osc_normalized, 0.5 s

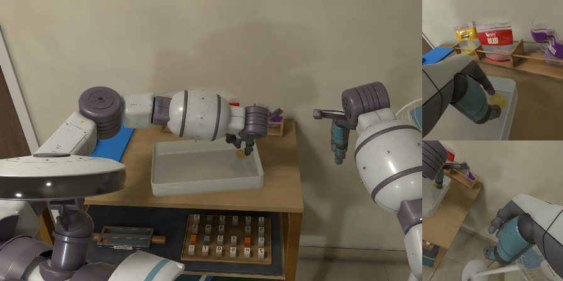R 740 -423 228, 0 0 -100, 98 20 0, 31, tips 22 32 153, 30 84 155, 6 83 154. L 910 -90 42, 26 -6 -96, -44 -90 -7, 13, tips 21 -35 153, 23 -81 155, 9 -54 93. Camera -256 -485 947, 75 33 -58, 38 -93 -4

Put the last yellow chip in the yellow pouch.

[0.000, 0.000, 0.000, 0.000, 0.000, 0.000, 0.48, 0.000, 0.000, 0.000, 0.000, 0.000, 0.000, 0.000, 0.000, 0.000, -0.002, -0.010, -0.087, 0.000, 0.000, 0.000, 0.79, 0.000, 0.000, 0.000, 0.000, 0.000, 0.000, 0.000, 0.000, 0.000]
